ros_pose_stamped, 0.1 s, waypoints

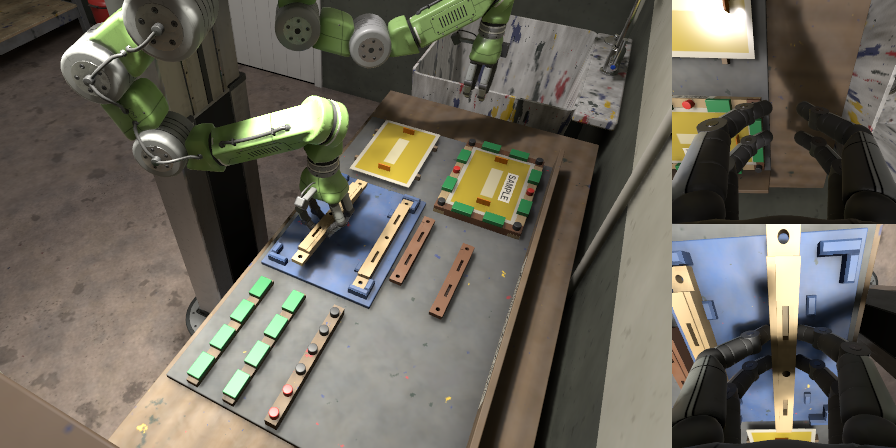R 293 -122 79, 1 0 -100, -100 3 -1, 20, tips 19 -18 146, 18 18 146, -18 17 146, -18 -19 146. L 455 413 152, 0 0 -100, 0 100 0, 24, tips 18 20 146, 18 -20 147, -18 -20 147, -18 20 147. Base. Camera 628 -740 813, -31 62 -72, 89 45 0
right_pose: {position: {x: 0.2932, y: -0.1215, z: 0.0788}, orientation: {x: -0.696, y: 0.718, z: -0.006, w: 0.003}}
right_gripper: {position: 0.0199}
right_thumb: {thumb_x: 0.0186, thumb_y: -0.0179, thumb_z: 0.1458}
right_index: {index_x: 0.0184, index_y: 0.0181, index_z: 0.1456}
right_middle: {middle_x: -0.0184, middle_y: 0.0171, middle_z: 0.1462}
right_ring: {ring_x: -0.0184, ring_y: -0.0187, ring_z: 0.1461}
left_pose: {position: {x: 0.4548, y: 0.4129, z: 0.1523}, orientation: {x: 0.002, y: 1.000, z: 0.001, w: 0.000}}
left_gripper: {position: 0.0240}
left_thumb: {thumb_x: 0.0184, thumb_y: 0.0199, thumb_z: 0.1465}
left_index: {index_x: 0.0184, index_y: -0.0200, index_z: 0.1468}
left_middle: {middle_x: -0.0184, middle_y: -0.0200, middle_z: 0.1468}
left_ring: {ring_x: -0.0184, ring_y: 0.0201, ring_z: 0.1469}
base: {forward: 0.0000, left: 0.0000, turn_left: 0.000}

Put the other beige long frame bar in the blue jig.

right_pose: {position: {x: 0.2366, y: -0.0988, z: 0.0711}, orientation: {x: -0.705, y: 0.709, z: 0.000, w: 0.000}}
right_gripper: {position: 0.0056}
right_thumb: {thumb_x: 0.0186, thumb_y: 0.0008, thumb_z: 0.1376}
right_index: {index_x: 0.0184, index_y: -0.0092, index_z: 0.1328}
right_middle: {middle_x: -0.0184, middle_y: -0.0108, middle_z: 0.1321}
right_ring: {ring_x: -0.0184, ring_y: 0.0106, ring_z: 0.1325}
left_pose: {position: {x: 0.4553, y: 0.4132, z: 0.1526}, orientation: {x: 0.007, y: 1.000, z: 0.000, w: 0.001}}
left_gripper: {position: 0.0248}
left_thumb: {thumb_x: 0.0184, thumb_y: 0.0199, thumb_z: 0.1472}
left_index: {index_x: 0.0184, index_y: -0.0203, index_z: 0.1470}
left_middle: {middle_x: -0.0184, middle_y: -0.0203, middle_z: 0.1470}
left_ring: {ring_x: -0.0184, ring_y: 0.0200, ring_z: 0.1470}
base: {forward: 0.0003, left: -0.0001, turn_left: 0.000}
